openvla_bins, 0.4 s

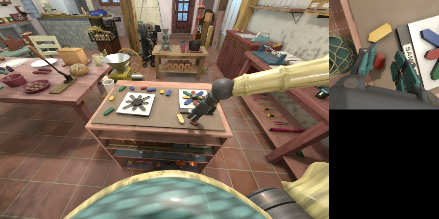R 171 33 637, -29 51 81, 59 -57 57, 46. Head -9 45. Camera 553, 0 -70 -71

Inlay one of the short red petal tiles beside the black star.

126 143 140 128 131 129 106 128 128
